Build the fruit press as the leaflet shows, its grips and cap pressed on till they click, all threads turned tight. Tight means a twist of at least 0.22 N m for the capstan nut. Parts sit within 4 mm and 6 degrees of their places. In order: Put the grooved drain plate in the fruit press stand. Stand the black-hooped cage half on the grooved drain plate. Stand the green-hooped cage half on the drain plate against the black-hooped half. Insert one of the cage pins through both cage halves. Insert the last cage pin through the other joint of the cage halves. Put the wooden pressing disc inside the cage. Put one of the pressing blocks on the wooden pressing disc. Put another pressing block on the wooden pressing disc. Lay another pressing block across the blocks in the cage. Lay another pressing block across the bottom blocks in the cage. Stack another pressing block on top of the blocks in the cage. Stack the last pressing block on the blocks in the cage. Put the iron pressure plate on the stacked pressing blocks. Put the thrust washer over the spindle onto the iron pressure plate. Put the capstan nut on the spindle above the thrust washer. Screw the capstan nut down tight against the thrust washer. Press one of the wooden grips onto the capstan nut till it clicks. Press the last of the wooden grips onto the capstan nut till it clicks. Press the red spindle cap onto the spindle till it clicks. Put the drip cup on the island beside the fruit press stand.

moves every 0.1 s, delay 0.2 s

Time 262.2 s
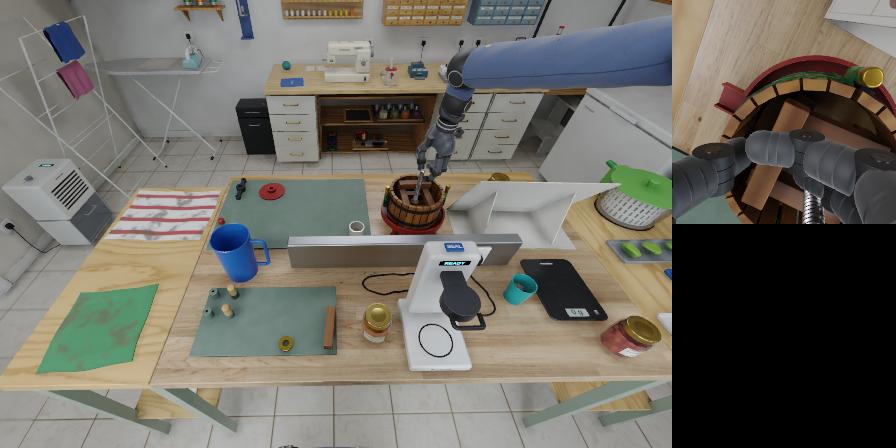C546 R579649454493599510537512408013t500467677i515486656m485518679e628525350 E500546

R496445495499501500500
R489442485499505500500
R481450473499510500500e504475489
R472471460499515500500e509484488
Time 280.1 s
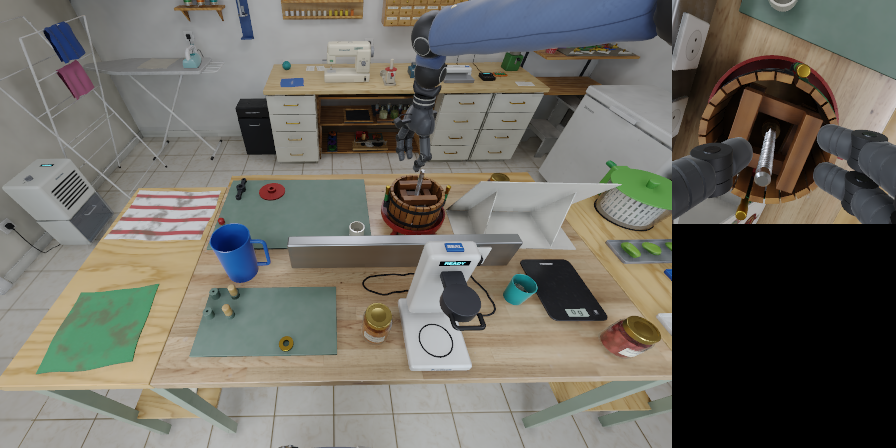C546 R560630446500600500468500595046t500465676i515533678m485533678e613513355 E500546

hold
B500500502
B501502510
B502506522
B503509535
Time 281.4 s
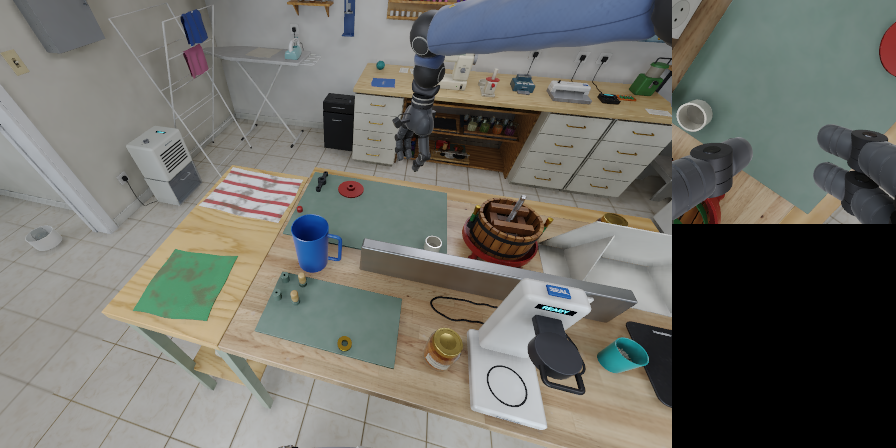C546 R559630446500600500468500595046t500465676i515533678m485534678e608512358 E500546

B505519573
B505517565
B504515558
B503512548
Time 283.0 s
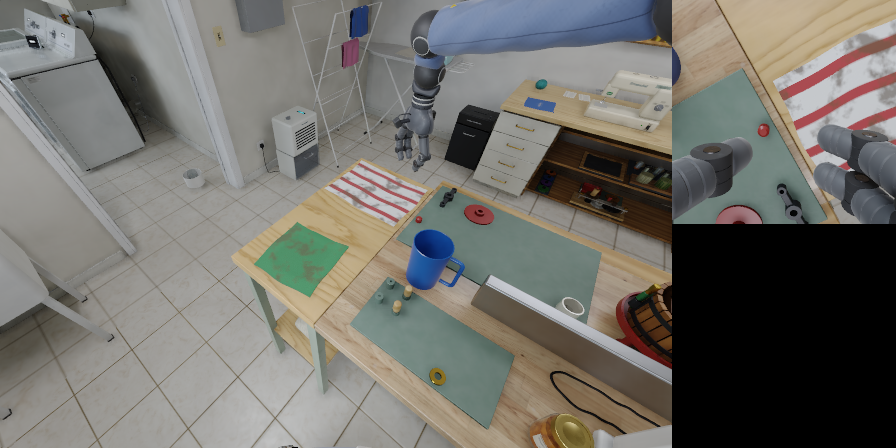C546 R554630447500600500465500594046t500465676i515533678m485534678e610513357 E499546

E383500
E372500
E377500
E400500
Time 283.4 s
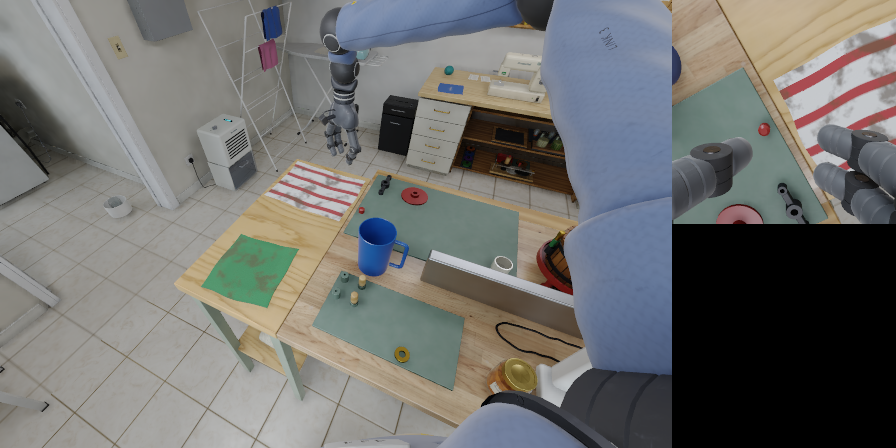C546 R474630452499600500435500576046t500465676i515533678m485534678e558513388 E478546

E434500
hold
hold
hold
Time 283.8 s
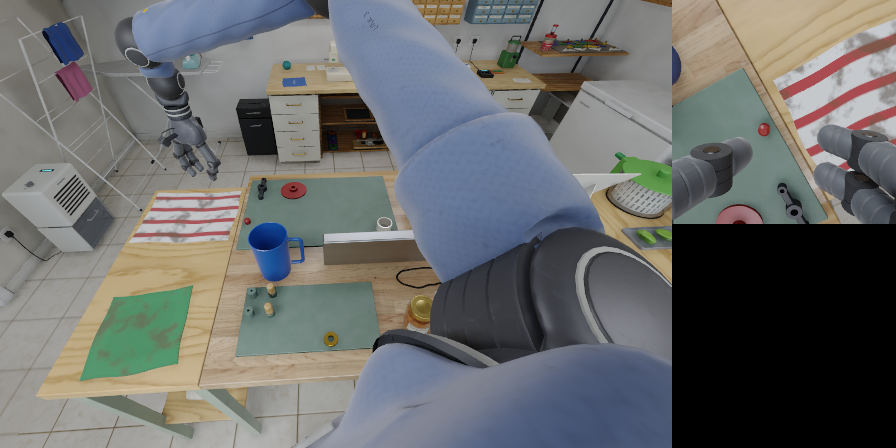C546 R388630424500600500410500544046t500465676i515533678m485534678e491513398 E455546

hold
hold
hold
R507506506500502500500
R514514515500503500500
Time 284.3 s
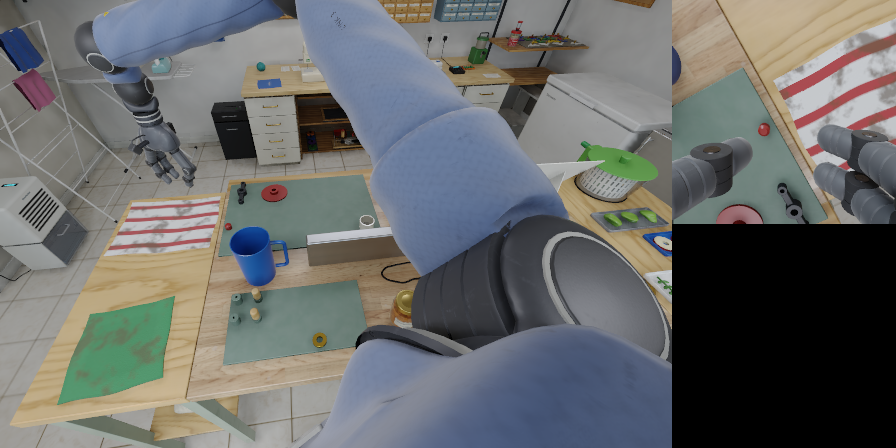C546 R383630421500600500409500541046t500465676i515533678m485534678e486513398 E453546

R522522526500505500500
R527527532500507500500e513519510
R531531536500508500500
R532531537501508500500
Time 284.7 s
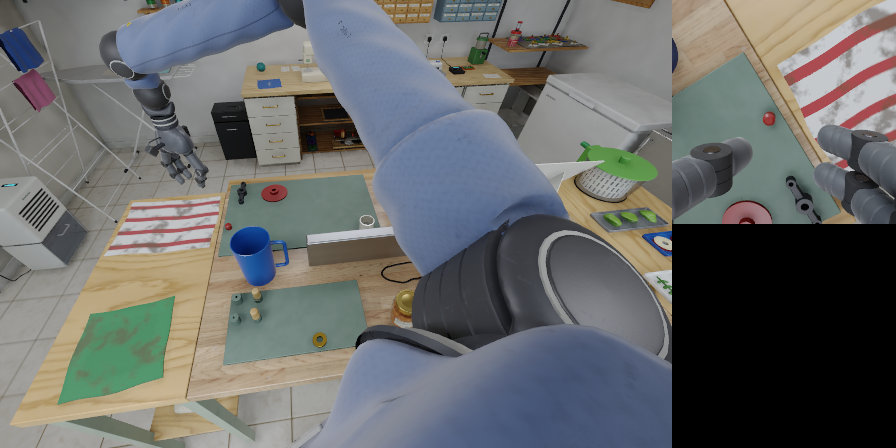C546 R391639431500600499412500547046t500465676i515533678m485534678e491518402 E453546

R532532537501507500500
R532531537501507500500e513526509
R532532537501508500500e513535510
R532533538501508500500
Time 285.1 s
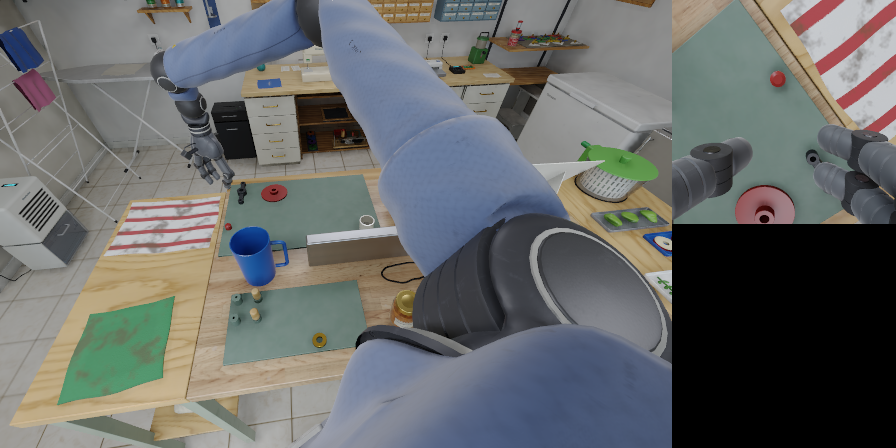C546 R404653448500600499418500557046t500465676i515533678m485534678e499528406 E453546

R533534538501508500500
R532532537501508500500
R532531538501508500500
R531531537501507500500
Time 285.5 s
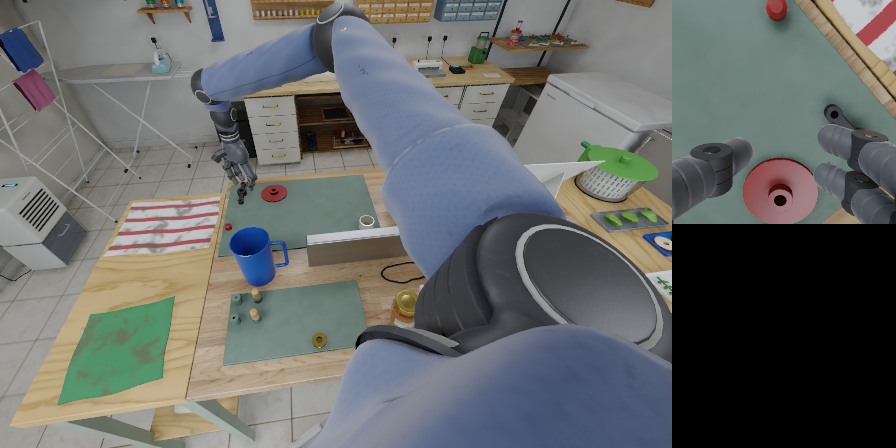C546 R418669465500600500425501566046t500465676i515533678m485534678e504541409 E453546

R528528534501507500500
R525525529501506500500e494535500
R519518522501505500500e493529497
R514513514501503500500e492521497
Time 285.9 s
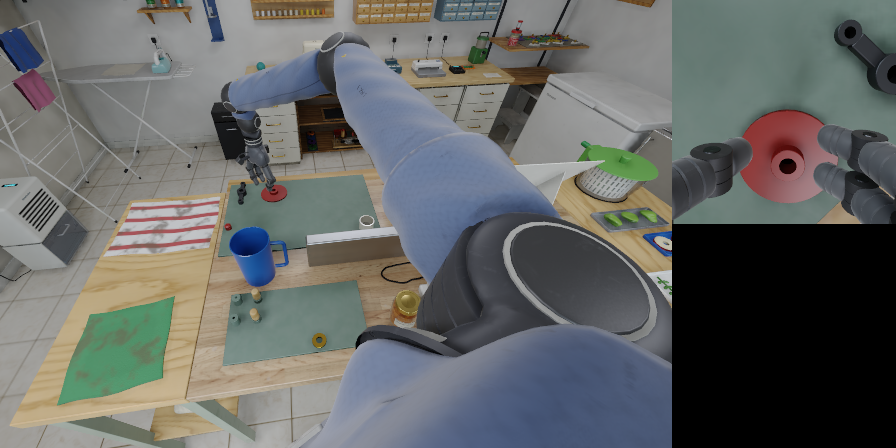C546 R431683481500600499433501574046t500465676i515533678m485534678e505553410 E453546

R507504506e491510498
R502500500e491508498
hold
R500498498
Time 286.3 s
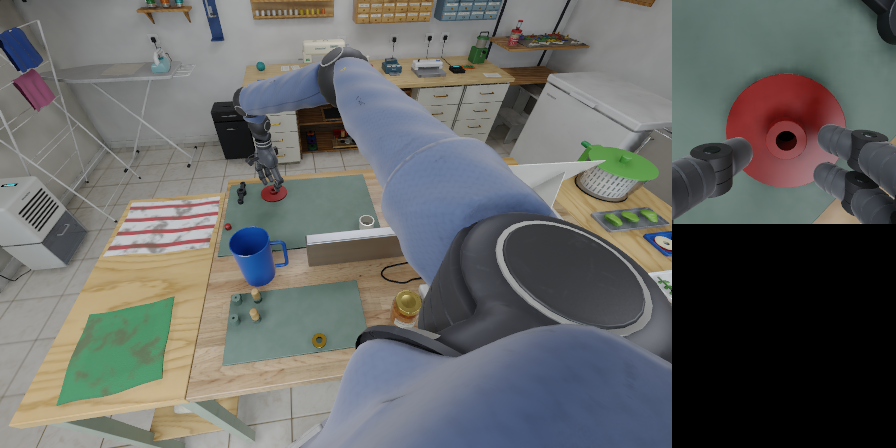C546 R434685484500600500434500575046t500465676i515533678m485534678e505556410 E453546

hold
hold
R500498498
R499498497
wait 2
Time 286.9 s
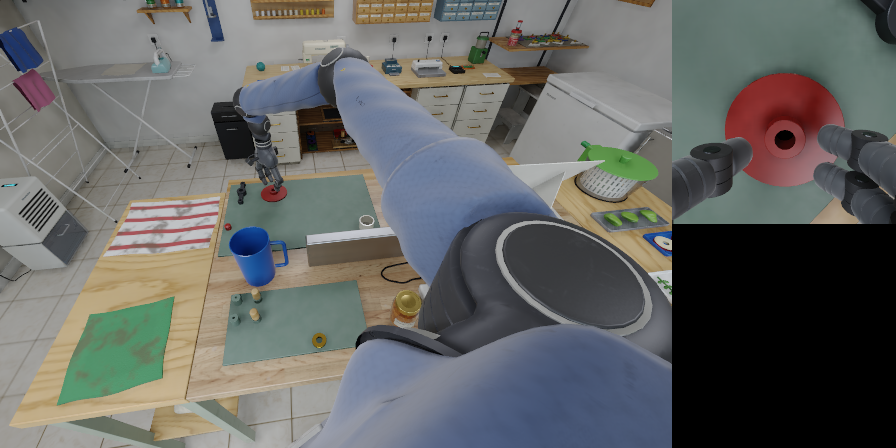C546 R433685484500600500434500575046t500465676i515533678m485534678e504557410 E453546

hold
R502507498
R503516498
R502519497
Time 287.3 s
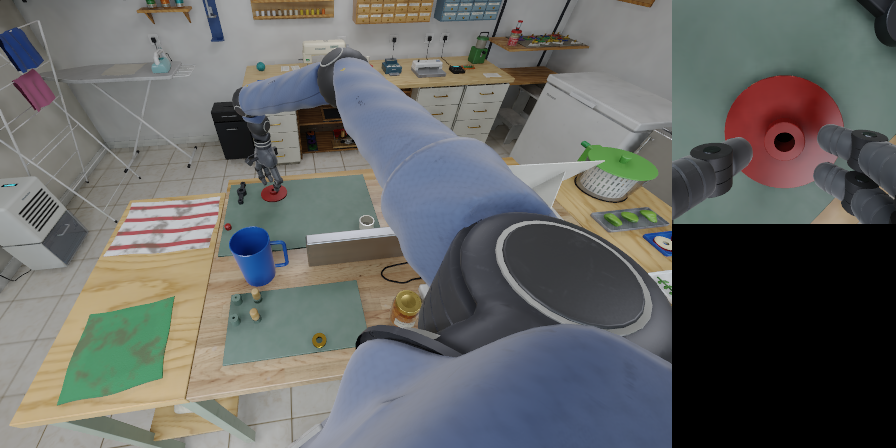C546 R433686484500600500434500575046t500465676i515533678m485534678e504557410 E453546

R501514498
R500506498
R501501498
hold
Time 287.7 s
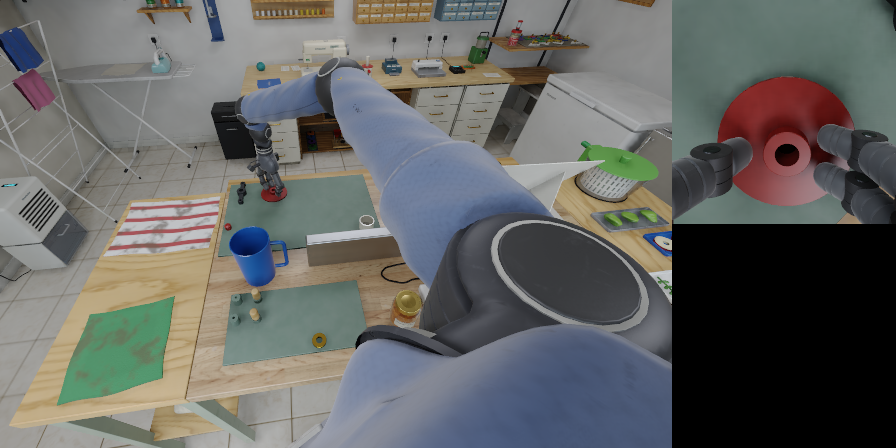C546 R434693484500600500434500575045t500465676i515533678m485533678e503562409 E453546

hold
Rt500503501i500497501m500496500
Rt500504500i500496500m500495500
Ri500495500m500495500
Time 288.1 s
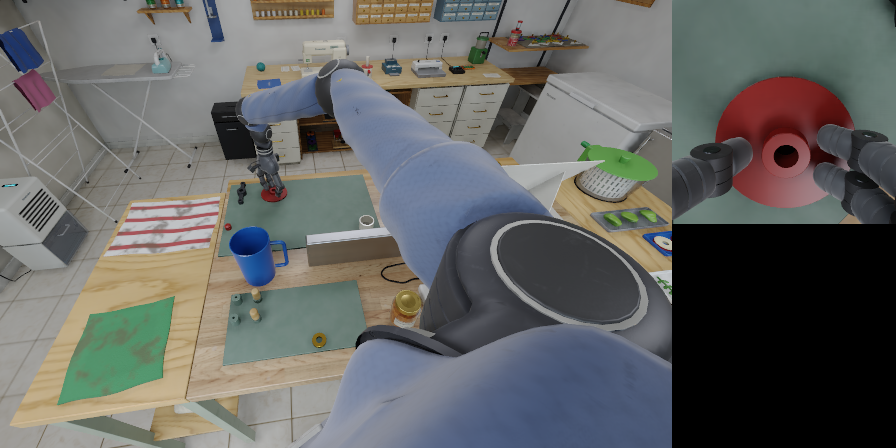C546 R434693485500600500434500575045t500466676i515533678m485533678e503562410 E453546

Rt500505500i500495500m500495500
Rt500505500i500495500m500495500
Rm500495500
Rt500505500i500495500m500495500
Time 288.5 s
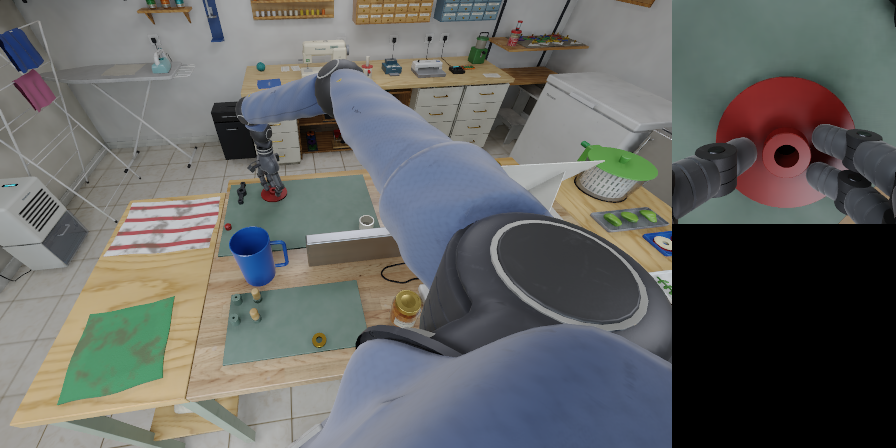C546 R434693485500600500434500576035t500470677i515528678m485526678e503562410 E453546

Rt500505500i500496500m500500499
R501501497t500505500i500496500
Rt500505500i500495500m500501500
Rt500505500i500500501
Rt500507498i500495499m500495499
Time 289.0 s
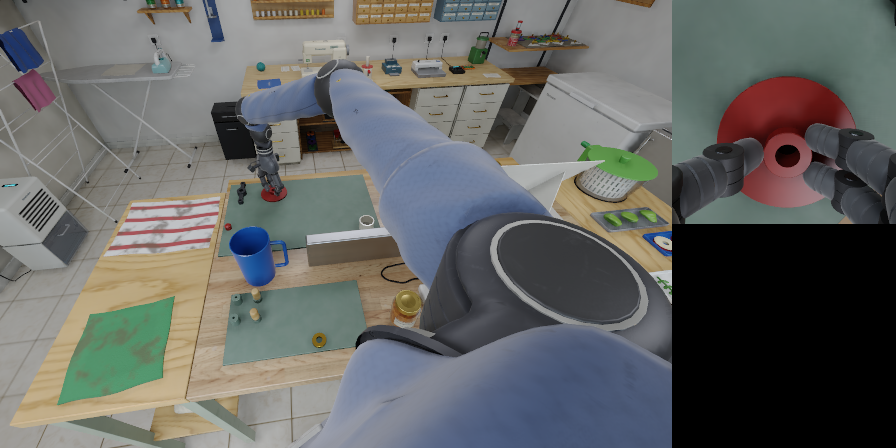C546 R434693485500600500434500576028t500475677i515524678m485527678e502562410 E453546

Rt500520491i500484494m500483494
Rt500532483i500473488m500473489
Rt500534481i500471487m500471488
Rt500534482i500471488
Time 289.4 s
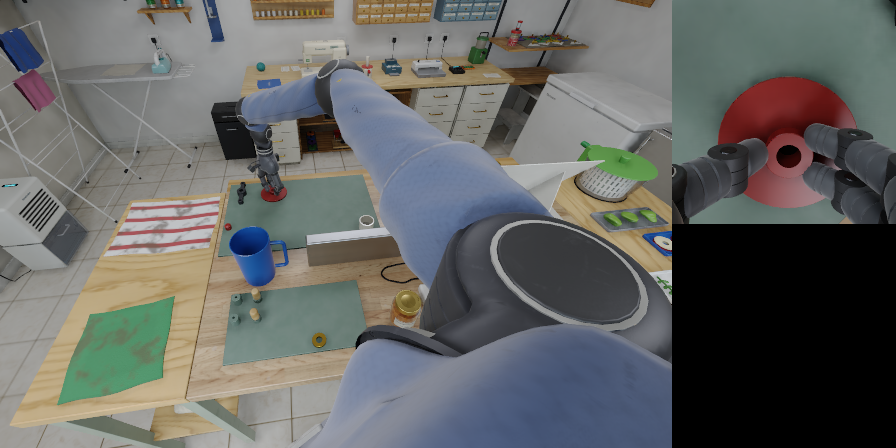C546 R434693484500600500434500576024t500478676i515523677m485525677e503562410 E453546

hold
Rt500533483
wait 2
R501492498
R501482498
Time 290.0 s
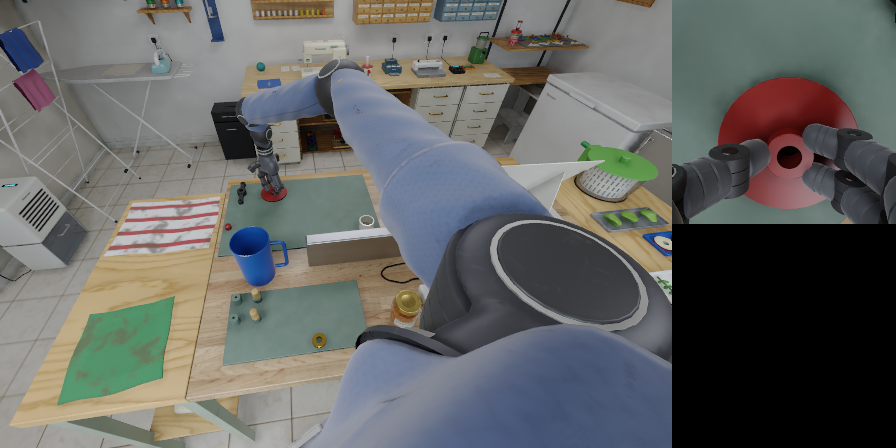C546 R434693484500600500434500575023t500479675i515522677m485525677e503562410 E453546

R500469498
R500461497e498480500
R500456497
R501457498
